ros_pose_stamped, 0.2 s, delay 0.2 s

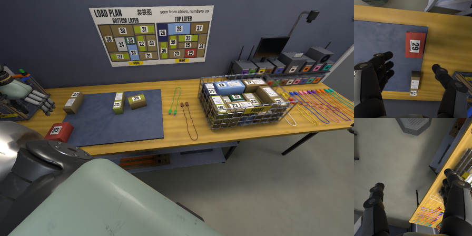R 439 -304 395, 0 0 -100, 48 88 0, 126, tips 0 -75 145, 23 74 147, 0 74 147, -23 74 147. L 171 792 208, 0 1 -100, -58 81 1, 85, tips 0 52 145, 23 -51 147, 0 -51 147, -23 -51 146. Base. Head 29 49. Camera 121 39 615, 58 32 -75, 48 -88 0
right_pose: {position: {x: 0.4388, y: -0.3038, z: 0.3948}, orientation: {x: -0.248, y: -0.969, z: 0.000, w: 0.002}}
right_gripper: {position: 0.1261}
right_thumb: {thumb_x: 0.0000, thumb_y: -0.0753, thumb_z: 0.1451}
right_index: {index_x: 0.0230, index_y: 0.0737, index_z: 0.1467}
right_middle: {middle_x: 0.0000, middle_y: 0.0737, middle_z: 0.1467}
right_ring: {ring_x: -0.0230, ring_y: 0.0737, ring_z: 0.1467}
left_pose: {position: {x: 0.1711, y: 0.7924, z: 0.2076}, orientation: {x: -0.307, y: 0.952, z: 0.003, w: 0.002}}
left_gripper: {position: 0.0854}
left_thumb: {thumb_x: 0.0000, thumb_y: 0.0523, thumb_z: 0.1447}
left_index: {index_x: 0.0230, index_y: -0.0508, index_z: 0.1466}
left_middle: {middle_x: 0.0000, middle_y: -0.0508, middle_z: 0.1465}
left_ring: {ring_x: -0.0230, ring_y: -0.0509, ring_z: 0.1465}
base: {forward: 0.0000, left: 0.0000, turn_left: 0.000}
head: {pan: 0.500, tilt: 0.849}

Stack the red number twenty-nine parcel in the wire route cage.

right_pose: {position: {x: 0.4382, y: -0.3036, z: 0.3951}, orientation: {x: -0.248, y: -0.969, z: -0.001, w: 0.002}}
right_index: {index_x: 0.0230, index_y: 0.0736, index_z: 0.1468}
right_middle: {middle_x: 0.0000, middle_y: 0.0736, middle_z: 0.1468}
right_ring: {ring_x: -0.0230, ring_y: 0.0736, ring_z: 0.1468}
left_pose: {position: {x: 0.1673, y: 0.7919, z: 0.1964}, orientation: {x: -0.307, y: 0.952, z: 0.003, w: 0.002}}
left_gripper: {position: 0.0860}
left_thumb: {thumb_x: 0.0000, thumb_y: 0.0527, thumb_z: 0.1447}
left_index: {index_x: 0.0230, index_y: -0.0511, index_z: 0.1465}
left_middle: {middle_x: 0.0000, middle_y: -0.0511, middle_z: 0.1465}
left_ring: {ring_x: -0.0230, ring_y: -0.0512, ring_z: 0.1464}
